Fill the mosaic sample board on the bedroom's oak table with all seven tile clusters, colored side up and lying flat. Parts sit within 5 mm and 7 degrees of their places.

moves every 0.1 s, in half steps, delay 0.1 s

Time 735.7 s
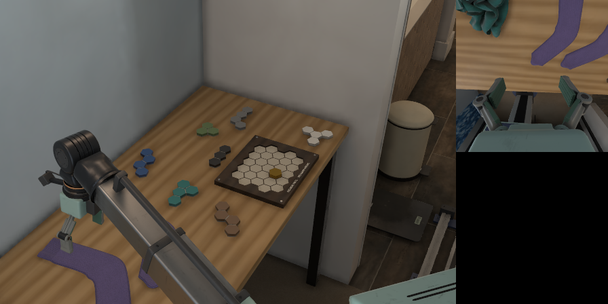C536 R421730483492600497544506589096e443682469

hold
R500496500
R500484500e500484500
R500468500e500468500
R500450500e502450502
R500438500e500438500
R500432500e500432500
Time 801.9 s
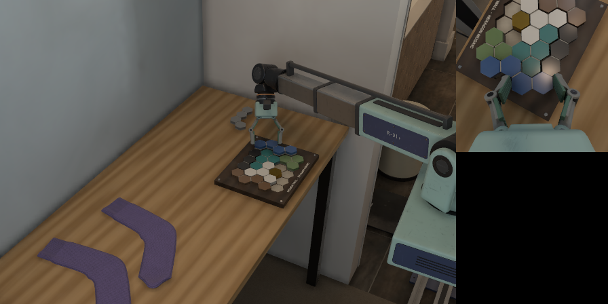C536 R533787655501582442400500498077e547737667

R500512500
R500512502
R500512500
R500510500
hold
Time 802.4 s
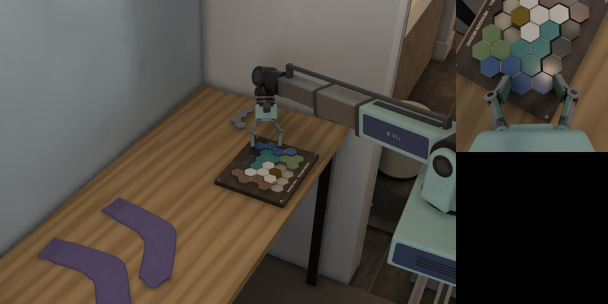C536 R533790655501582442400500498077e547739668

hold
hold
R500502500500500500510
R500500500500500500508
hold
hold
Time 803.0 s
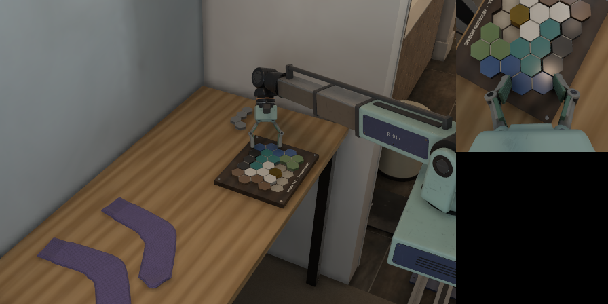C536 R533791655501582442400500498078e547740668

hold
hold
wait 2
R500482500
R500460502500504500500
R497438510500514500500
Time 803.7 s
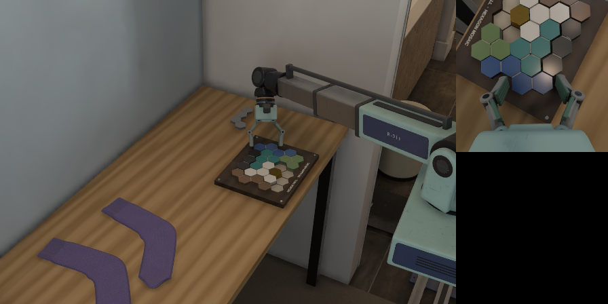C536 R533790655501582442400500498085e547739668

R492430515502528500500
R488440523502540500500
R486456526502546500468
R485474530502550498500
R483484530504550499500
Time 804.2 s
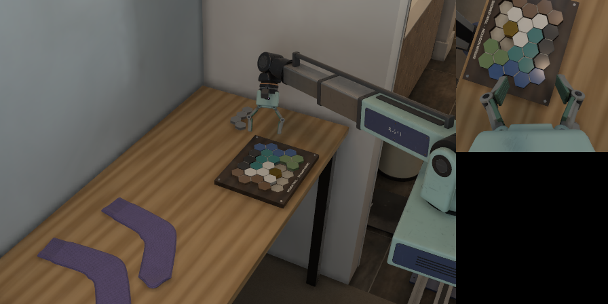C536 R531778658489582444402500520085e551729669

R483490530504552499500
R483492530504552499500
R483496530502552500500
R483498530502552498500
R484498528502550498500
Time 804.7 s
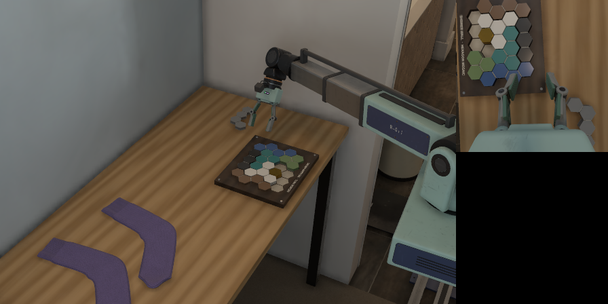C536 R528776664471584453415501553053e557726670

R485500530504550499500
R485500530504550499500
R485500530502552498500
R485502530502552498500
R485502530502552498500
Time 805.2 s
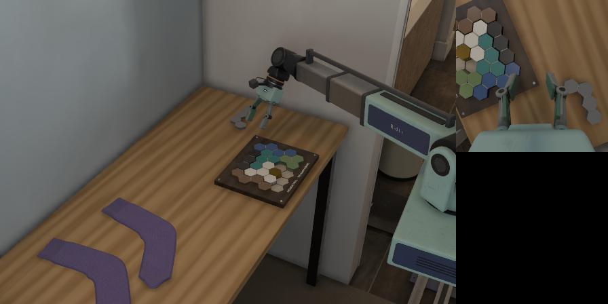C536 R525776670459585468439501579053e561725668

R485502530502552498500
R485502530503552496500
R485502530503552496500
R485504532503552496500
R485504530500550498500
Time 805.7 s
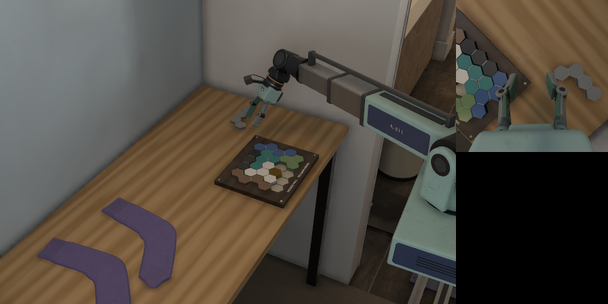C536 R522777676452586485471500596053e562725664

R485504530500550498500
R485504530500550498500
R485504530501552496500
R487504530501552496500
R487504530501552496500
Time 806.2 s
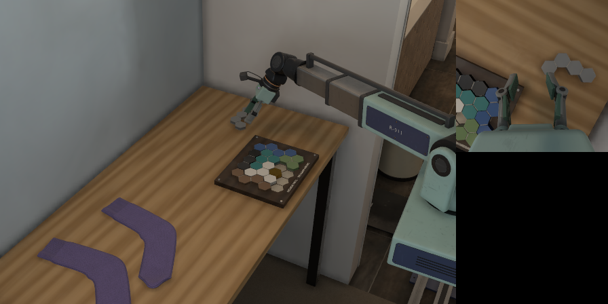C536 R519778683452587503506501600053e560725661

R487506530501552496500
R487506530501550496500
R487508530500550498500
R488508528500548498500
R490510523500540498500
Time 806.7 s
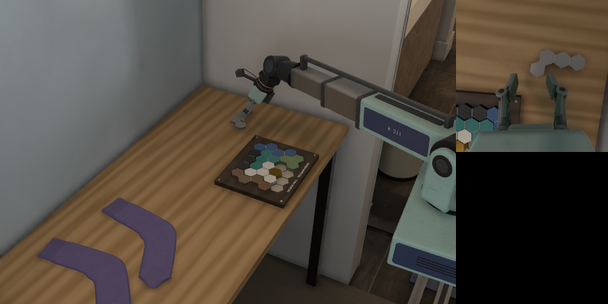C536 R516779689458589519541500591053e555725658

R491512517498530498500
hold
R499506506500508500500
R500502502
hold
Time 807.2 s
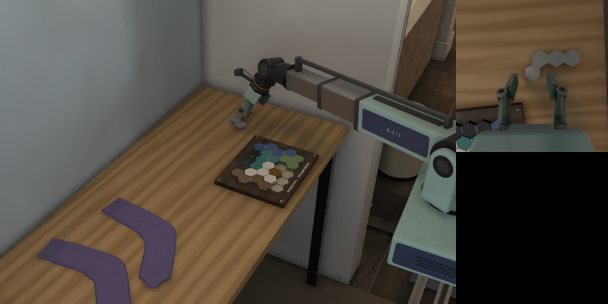C536 R515781692462589525556500583053e551727657

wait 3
R493510505
R486522510
R482538513
R484546512
R491544507
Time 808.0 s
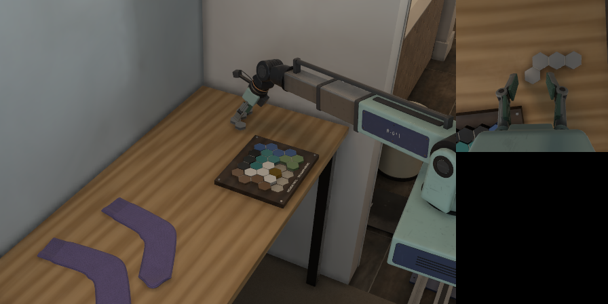C536 R513783693462589525556500583053e550729658

R495538503
R498530502
R500524500
R500514500
hold
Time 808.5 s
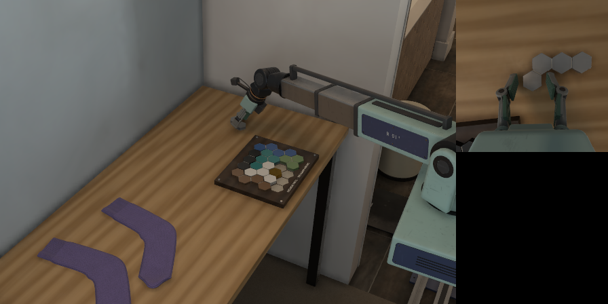C536 R512791694462589525556500583053e548736660

hold
hold
R500500500500500500472
hold
hold
hold
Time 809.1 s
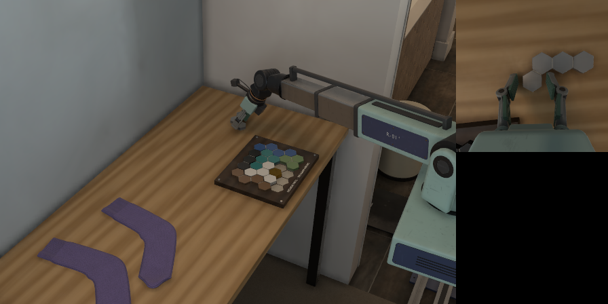C536 R512792694462589525556500583050e549737660

hold
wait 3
R500480500
R500460498500496500500
R504440488500484500500
R510434477500470500500
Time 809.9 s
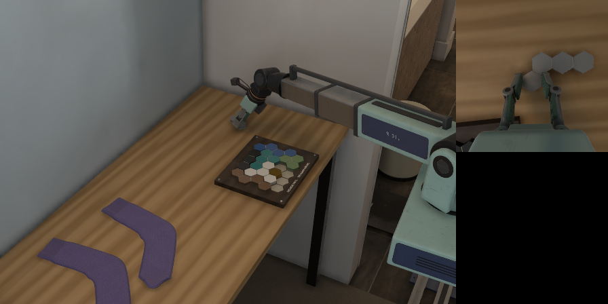C536 R512790694462589525555500583037e549735660

R513444470500458500500
R515458466500452500500
R516472464500450500500
R516482462500448500500
R518486462500448500500
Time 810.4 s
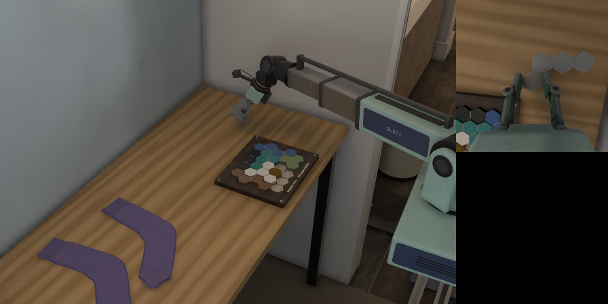C536 R514780688457589514532500595037e553726660

R518488462500448500500
R518490464500448500500
R516492464500448500500
R516494462500448500500
R516496462500448500500
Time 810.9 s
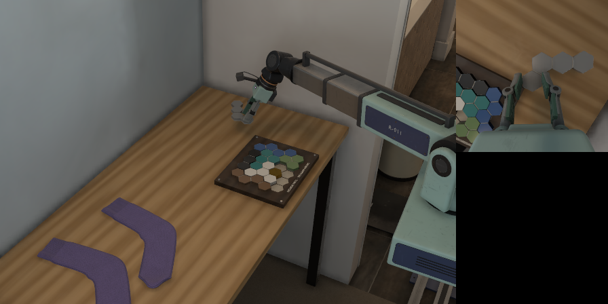C536 R518777681455589498496500600037e558724661

R518496462500448500500
R518496464500448500500
R518496464500448500500
R518496462500448500500
R518498462500448500500
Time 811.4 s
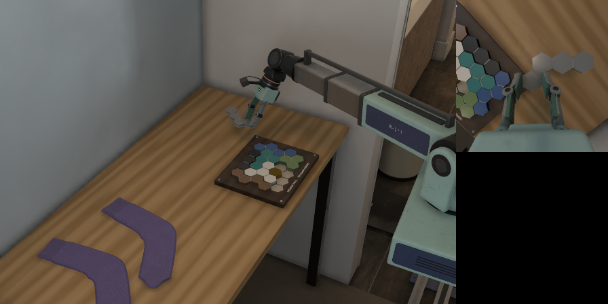C536 R521776673459589482460500592037e558723663

R518498462500448500500
R518498464500448500500
R520498465500448500500
R520498465500448500500
R520500463500448500500
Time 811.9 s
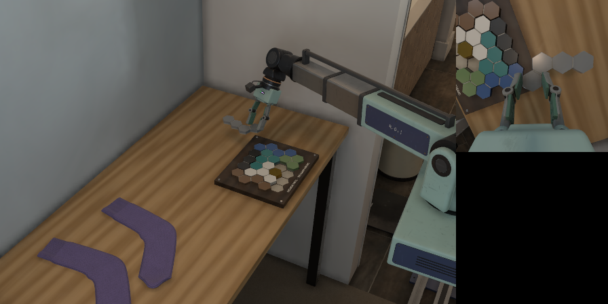C536 R525776666468589468430500571037e557723663

R518500462498448500500
R518500462498448500500
R518498464498448500500
R520498465500448500500
R520500465500448500500
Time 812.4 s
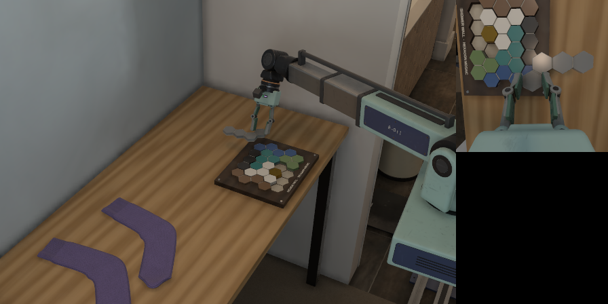C536 R529776658482589459409500541037e553723661

R520500465500448500500
R518500464500448500500
R518500464500448500500
R520500465500448500500
R519502467500448502500
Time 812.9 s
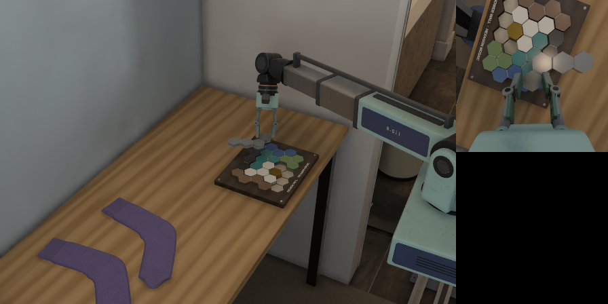C536 R532776651498589455400500506037e549723657

R520502465498448500500
R519502467498450500500
R519502467498450500500
R517502466500448500500
R518502464500448500500
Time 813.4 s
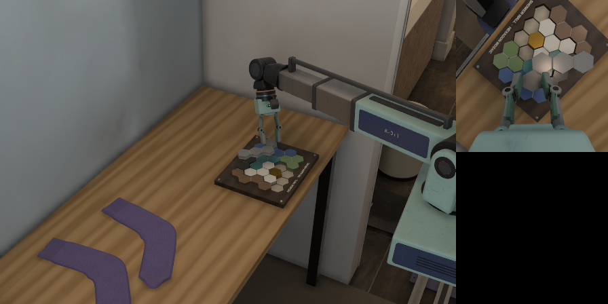C536 R536777644514589457404500470037e545724650

R517502466500448500500
R517504466500448500500
R519504467498448500500
R519506467498448500500
R519506467500450500500
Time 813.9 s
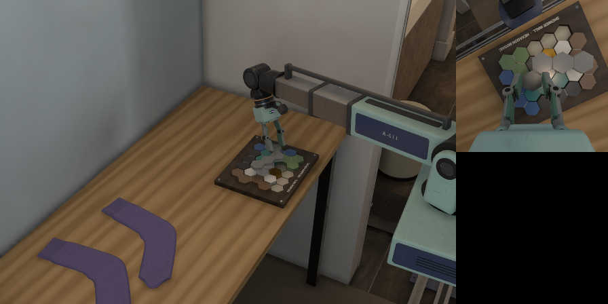C536 R540778637528589464422500438037e541724639

R519510468500450500500
R517514468500452500500
R514524476500462500500
R509532481498472500500
R505526491
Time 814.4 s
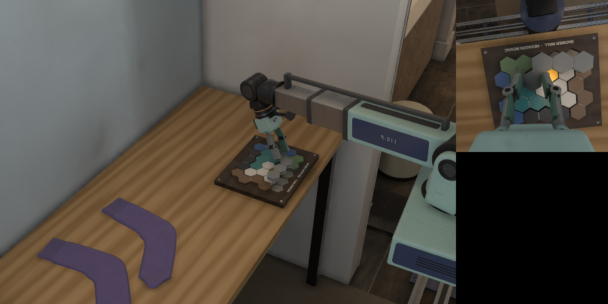C536 R544780631539589476447500415037e540726628

R501516496
hold
hold
R500500500
hold
hold
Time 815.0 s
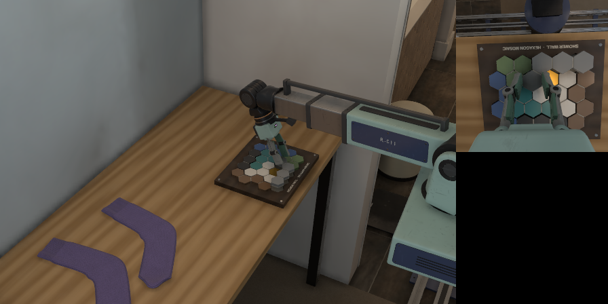C536 R544784630540589478452500412037e540729626

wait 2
R500502500
R500506500
R500510500
R500512500
R500512500
R500512500
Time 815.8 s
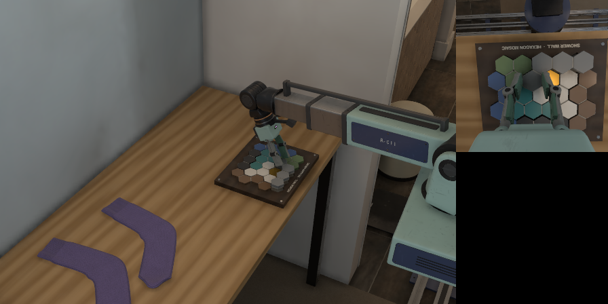C536 R544785630540589478452500412037e540730626

R500512500
R500514500
hold
R498506500
hold
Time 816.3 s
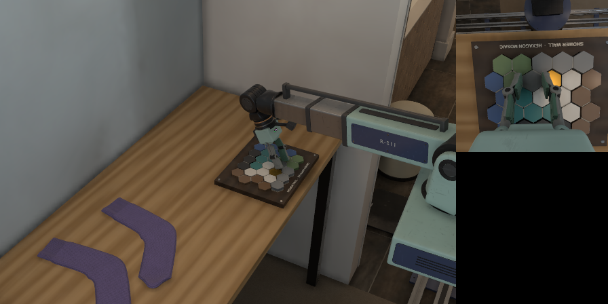C536 R544788630540589478452500412037e540733626

hold
R500500500
hold
R500500500500500500510
R500500500500500500508
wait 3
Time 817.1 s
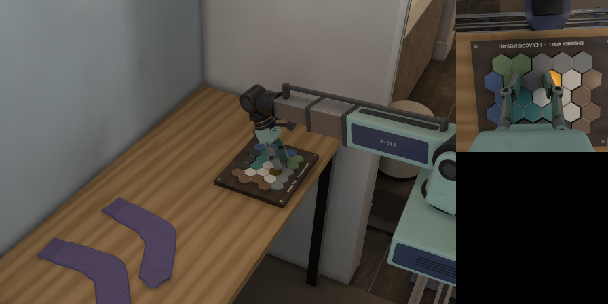C536 R544788629540589478452500412045e539733626

hold
R500482500
R498460502
R489426504502500502500
R475402506501500504500
R452394511505500509500
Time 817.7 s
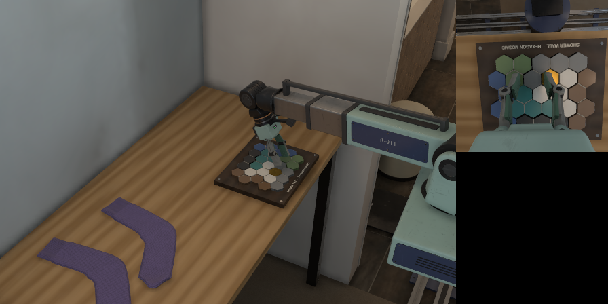C536 R544783630540589478452500412045e539729626

R435398514507500509540
R444414512505500509540
R462430508503500505540
R485454504500500502540
R496476501500500500529
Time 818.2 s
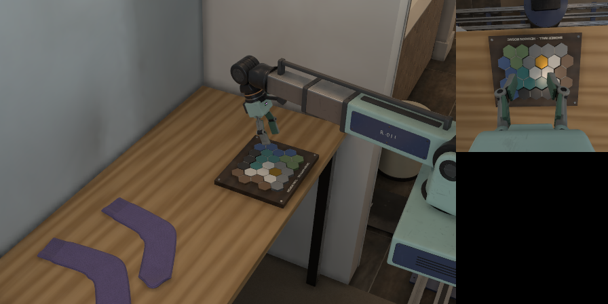C536 R534764632535592481453500412067e533711627

hold
R500498500500500500500
R500500500
hold
hold
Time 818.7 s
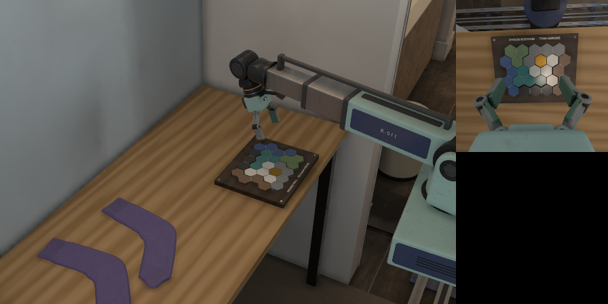C536 R533761632535592481453500412096e532708627

hold
hold
hold
hold
hold
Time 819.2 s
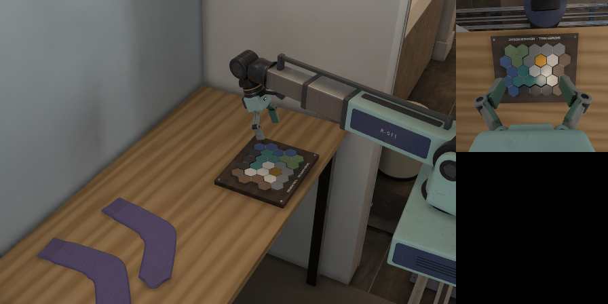C536 R533761632535592481453500412096e532708627

done
